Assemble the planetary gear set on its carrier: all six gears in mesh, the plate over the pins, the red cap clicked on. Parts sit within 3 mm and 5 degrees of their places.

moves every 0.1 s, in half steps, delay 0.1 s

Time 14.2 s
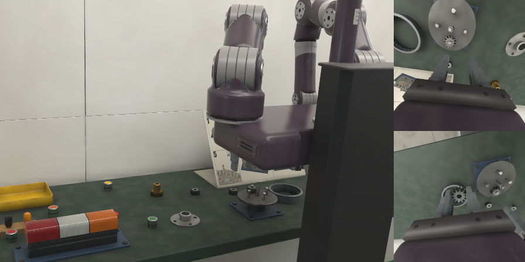C515 R588628606500600500411500453033e588500609 L542631609500600500412501453048e538513575

R451500472 L386514514499498502500
R451500472 L386514514499496502500
R451498472 L389512514
R451498472 L388512515
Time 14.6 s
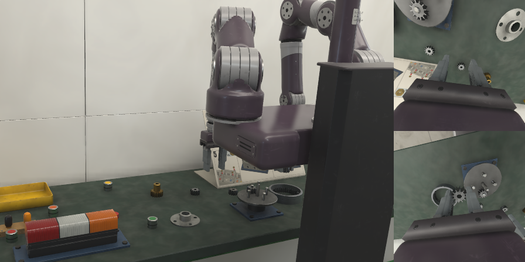C515 R578628601500600500411500453033e577501604 L519634613501600499413500451048e523516577

R450500474 L385512516502498501500
R452502475 L385514516502496501500
R456502478500502500500 L385514516
R462504480 L388514515500496503500
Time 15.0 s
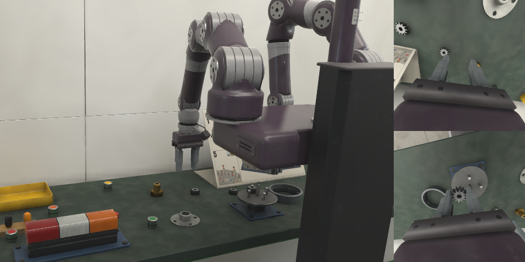C515 R567628596500600500411500454033e567501597 L495637616501600500414501450048e507522577

R473512486499500502500 L399512513
R483518490 L416510511
R492520494 L448504507502498501500
R498518496 L478500504
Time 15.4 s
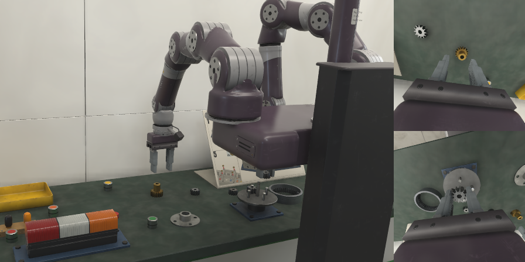C515 R562632594500600500411500454033e561504594 L475640619501600499414500449048e495530576

R501510498
L501498498
hold
R501500498
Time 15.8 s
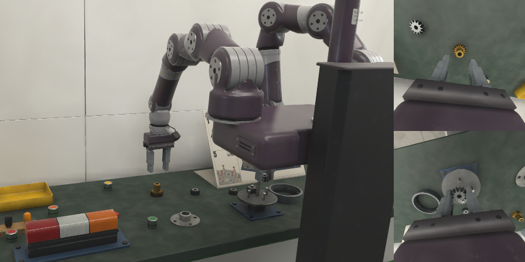C515 R562634593500600500411500454033e560506594 L474640619500600500415500448048e493532575

hold
R501498498
hold
hold
R504498498 L504498498
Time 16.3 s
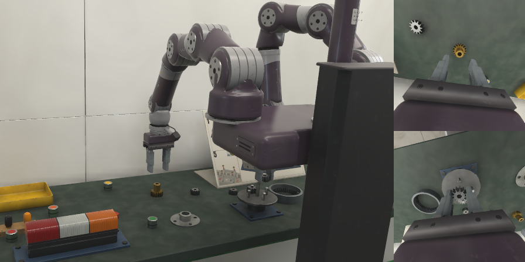C515 R562634593500600500411500454033e560506594 L474640619500600500415500448048e493532575

hold
L503498500
hold
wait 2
R503524490 L498528499
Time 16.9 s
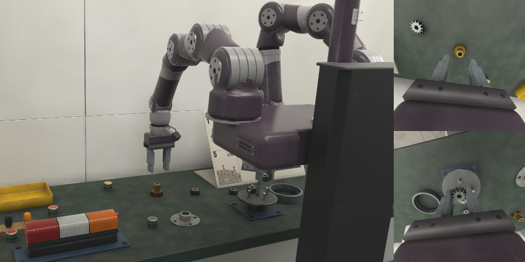C515 R562634593500600500411500454033e560506594 L474640619500600500415500448048e494532576

R503546482 L494556501
R503544485 L496566499
R501528496 L498560499
R501520498 L501550498
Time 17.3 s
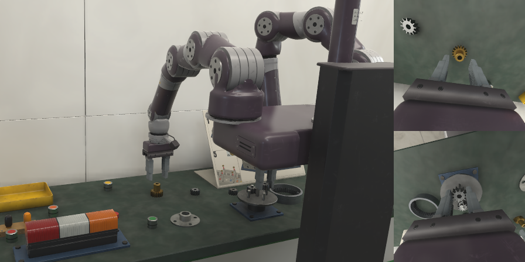C515 R562641591500600500411500454033e557514595 L473649620500600499415500448048e493542576

R504518498e496512505 L502540497e500544500
R502510497e494514505 L501520498
R500504500 L501506498
hold
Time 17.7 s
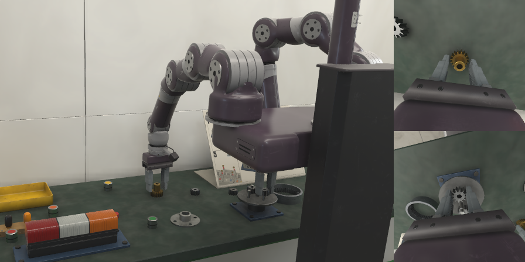C515 R562645591500600500411500454033e556518596 L473658620500600500415500448048e493551575

L502500497500500500460
L501498498500500500460
L501498498500500500470
hold
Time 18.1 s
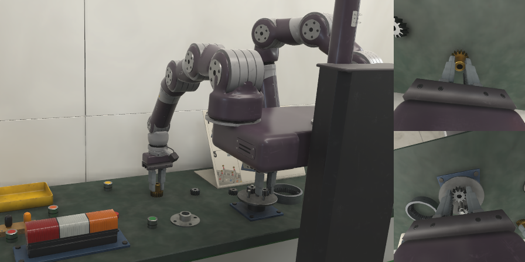C515 R562645591500600500411500454033e556518596 L473658620500600500415500448023e493551575

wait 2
R500510500
R500522500
R500524500
R500518500500500500510
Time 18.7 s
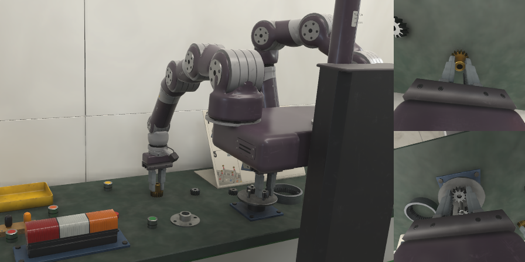C515 R562647591500600500411500454033e556521596 L473658620500600500415500448023e493551575

R500510500500500500509
hold
hold
hold
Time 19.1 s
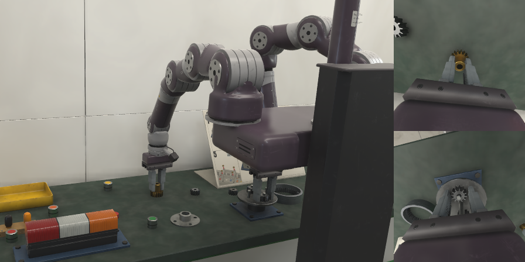C515 R562650591500600499411500454042e555523597 L473658620500600500415500448023e493551575

hold
R501462498 L504464498
R500426500 L508428496
R498408506502494501500 L526404492500502500500
R494414515500488500516 L550402482500504500500
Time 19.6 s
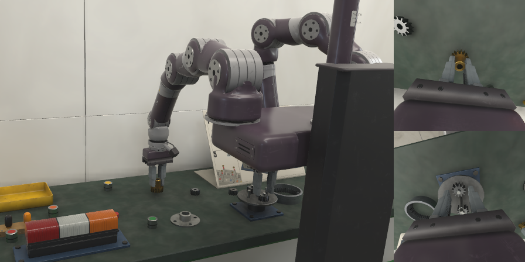C515 R562643592500600500411500454042e557516596 L473652620500600500415500448023e493543576

R487444528500480500500 L568408478499504502500
R480476542500472500500 L578418475497506500500
R473492554498466499500 L582424475498506499500
R470498562500464497500 L580428474498506499500
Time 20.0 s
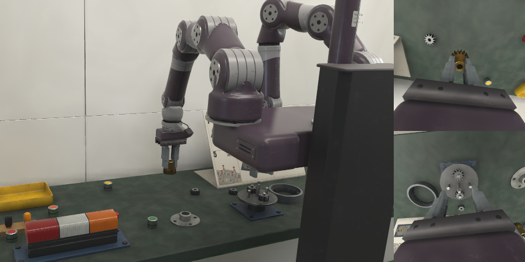C515 R559631597499600500419499442058e561503595 L486633616499600501413499451023e501520576

R467502563500462500500 L568438478
R466504564502460501500 L553452481498504499500
R467516563502460501500 L528474488
R466530564502460501500
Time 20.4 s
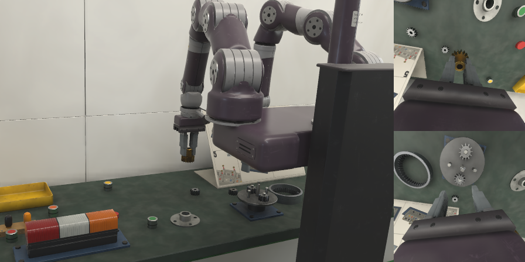C515 R552631611500600500437500422058e561505600 L500621612499600500412499453023e510506573

R467542563500460500500 L501496498
R467548563500462500500
R471552558502464501500
R476546547503470502500
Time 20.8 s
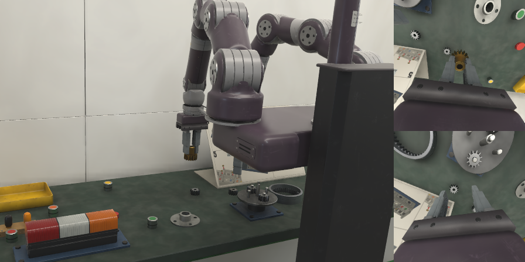C515 R545640625501600499463499407058e560517605 L501620612500600500411500454023e510505572

R486528527503480502500
R495510511
R499500502
hold
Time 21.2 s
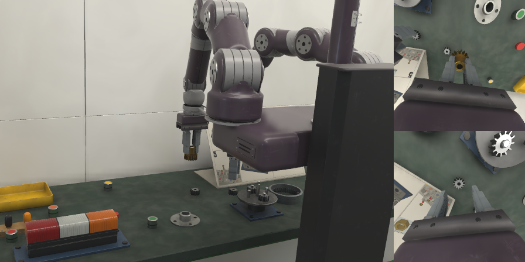C515 R541646632500600500477500403058e560525608 L501620611500600500411500454023e510505572

hold
hold
hold
R502524497
R504548495
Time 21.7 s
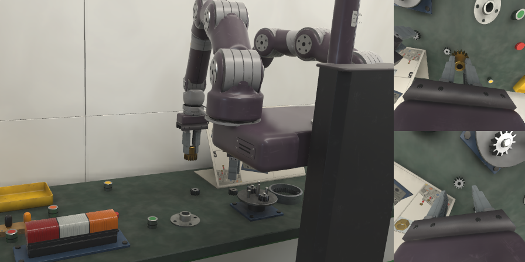C515 R541646632500600500477500403058e560525608 L501620611500600500411500454023e510505572

R504560495
R502556497
R501548498
R501534498
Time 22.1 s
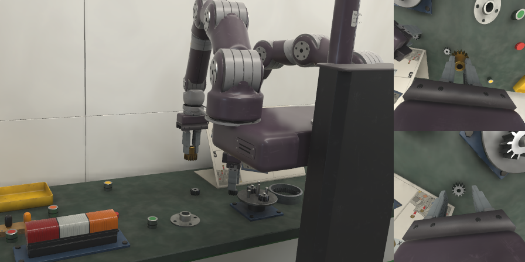C515 R542658631500600500477500403058e559536609 L501620611500600500411500454023e510505572

R501518498
hold
hold
R501498498500500500460
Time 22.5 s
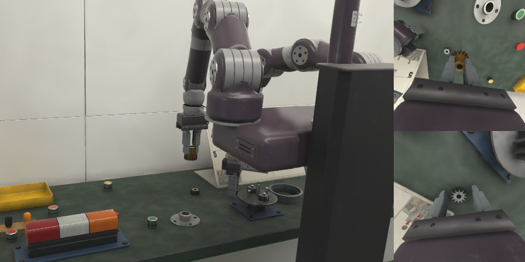C515 R542663631500600500477500403058e559541609 L501620611500600500411500454023e510505572

R501500498500500500460
R501500498500500500460
R501498498500500500490
R501498498500500500490
R501498498500500500490
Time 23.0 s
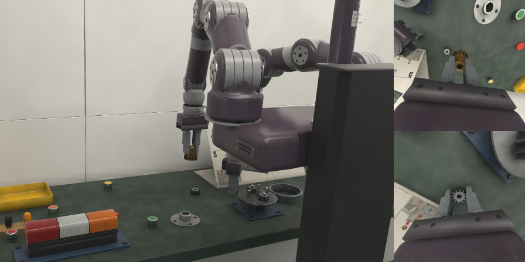C515 R542663631500600500477500403033e560541609 L501620611500600500411500454023e510505572

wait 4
R501462498
R504426498 L507498497
R516408499500494500500 L531498491
R534410497498486499500 L562498483
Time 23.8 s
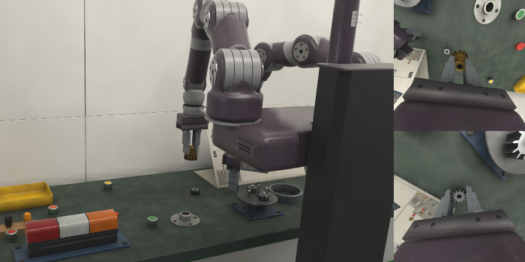C515 R542656632499600500477500403033e560534609 L501620612500600500411500454023e511505572

R562428500498476499500 L586496480
R584448504501468498500 L600496481
R595464505501462498500 L604498479
R594466506498460499500 L602500478
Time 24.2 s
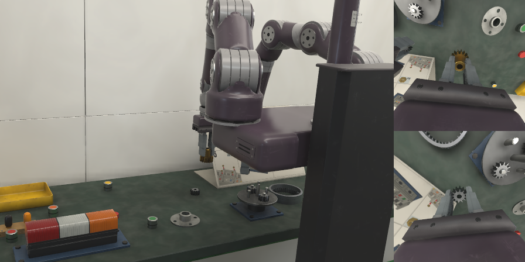C515 R553641632499600500493500400033e567518611 L517620608499600500411499454023e521503572

R593466505498460499500 L600498478
R595466505500460497500 L600498478
R595466502501460498500 L600498478
R592466502501460498500 L598502477
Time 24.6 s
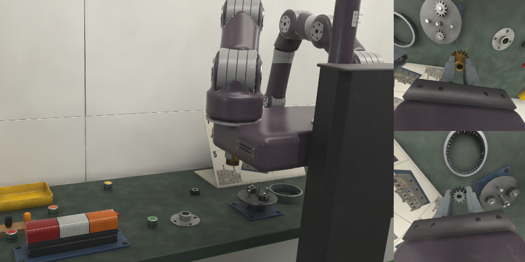C515 R572634634499600500522500402033e581510614 L539620605499600500411499454023e535502570

R580472501501466498500 L581510480
R559480501500476497500 L557520487
R530488502500488497500 L527522493
R508494499 L508520496
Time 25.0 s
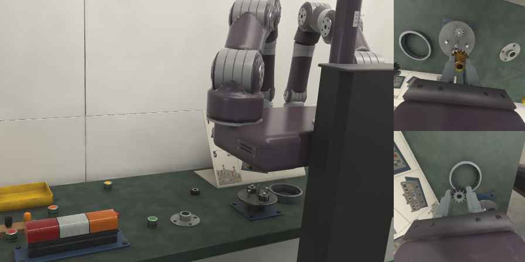C515 R589629635499600500544500410033e593504616 L556623601499600500411499454023e546504569

R500496497500498500500 L500512497
hold
hold
hold
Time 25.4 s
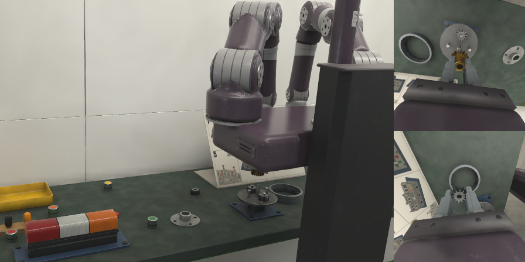C515 R590629635500600500546500411033e594504616 L557626601500600500411500454023e547507570

hold
R497498498
L495498496
R497498498 L495498496
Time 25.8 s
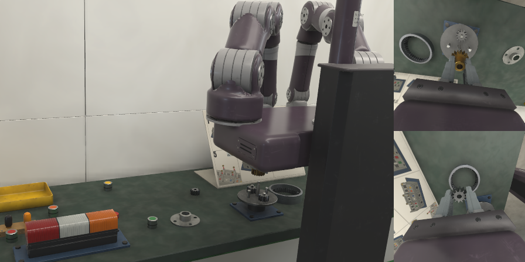C515 R590629635500600500546500411033e594504616 L557626601500600500411500454023e547507570

hold
hold
L505506494
L508516489
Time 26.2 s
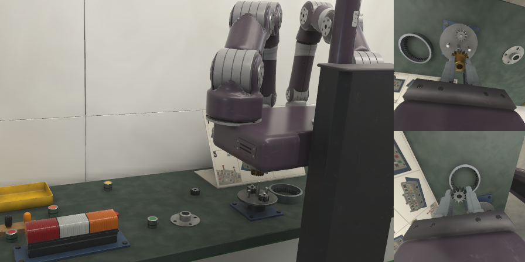C515 R590629635500600500546500411033e594504616 L557626601500600500411500454023e547507570

L507520490
L504520495500500497500
L501528496
L500532497
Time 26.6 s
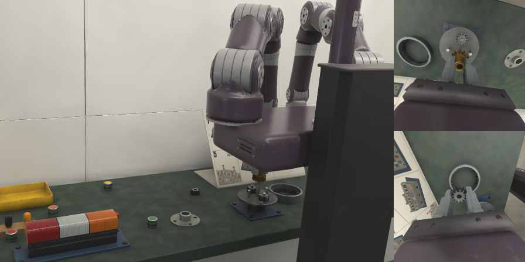C515 R590629635500600500546500411033e594504616 L558631600501600499411500454023e548510571

L500522497
hold
R498496496
hold
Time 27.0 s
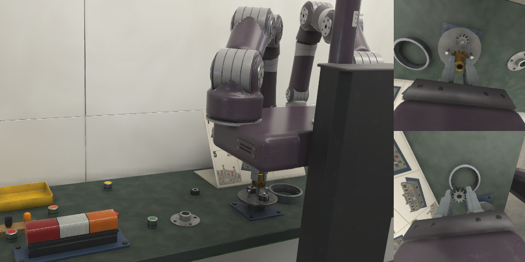C515 R590629635500600500546500411033e594504616 L558636600501600499411501454023e548515572

L498500496
L497518498
L498536499
L498542499
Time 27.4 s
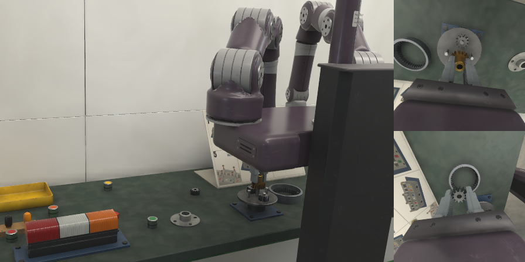C515 R590628635500600500546500411033e594504616 L558639600501600499411501454023e548516573

L498538499502500501514
L498522499
hold
hold
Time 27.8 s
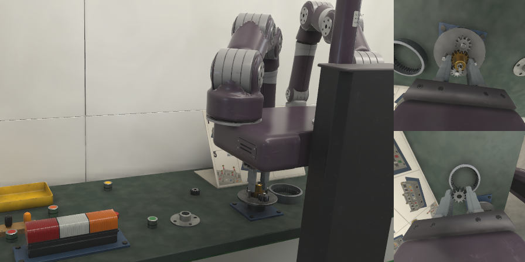C515 R590628635500600500546500411033e594504616 L558645600501600500411500454037e549523574

hold
hold
L500466497
R498498496 L496432499500502500500
R487498481 L483424507500506500500
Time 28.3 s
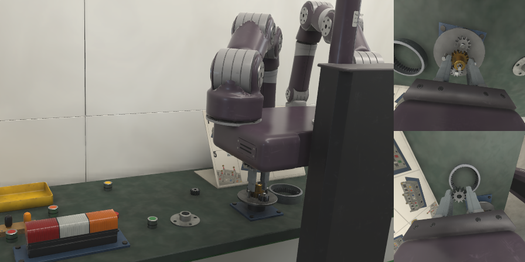C515 R590629635500600500546500411033e594504616 L558643600500600500411500454037e549521574

R473496463 L464440516499514502500
R460496449 L436468530499524502500
R453498439 L415492542500532500520
R451498438 L406514548500534500500
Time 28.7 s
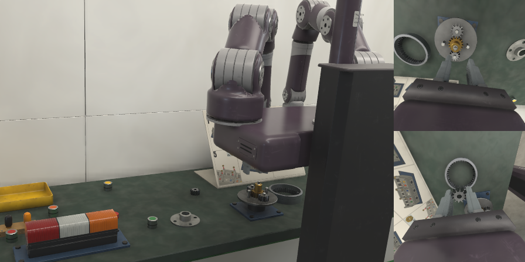C515 R585628629500600500546500411033e589503613 L551631604500600500407500463037e543511573

R451498438 L405528550500536500500
R451498438 L407536546502536501500
R451496438 L407538546502536501500
R452496440 L410536546502534501500
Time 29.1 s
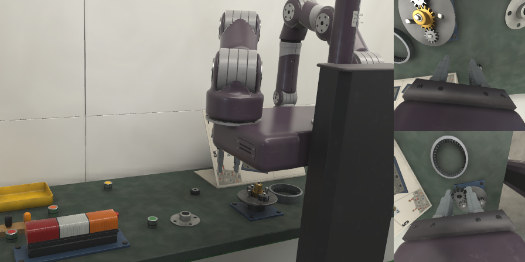C515 R575629616500600500546500411033e578502607 L531636614500600499401500488057e529519578

R455500446 L410538546502534501500
R464510457 L415536542502532501500
R477518471 L430530536502526501500
R486520485 L456518523502516501500
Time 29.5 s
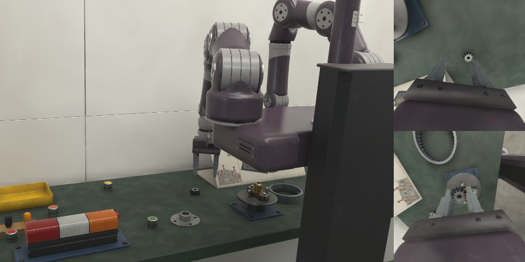C515 R566630604500600500546500411033e570503598 L513644624500600499401500512057e517532581

R495518494 L480506510
R500510497
hold
R501498498
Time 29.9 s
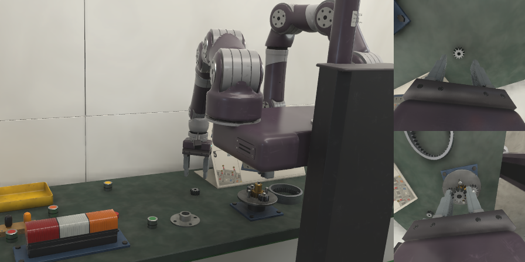C515 R564634603500600500546500411033e569507596 L507647627500600499402500519057e514537582

hold
hold
hold
hold
hold
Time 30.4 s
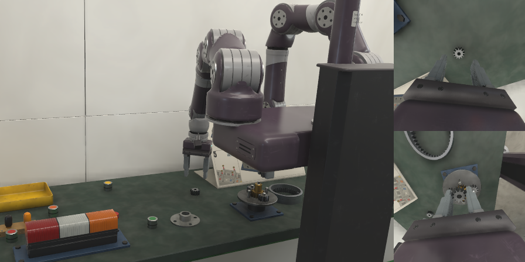C515 R564634603500600500546500411033e569507596 L507647627500600499402500519057e514537582

R502500497
hold
hold
hold
R507522497500502500500 L501524498
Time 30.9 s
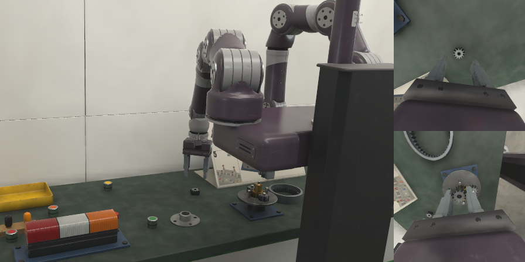C515 R565634603500600500546500411033e569507596 L507647627500600499402500519057e514537582

R512544497 L501548498
R510544497 L501558498
R503528500 L500552500
R500520497 L501546496
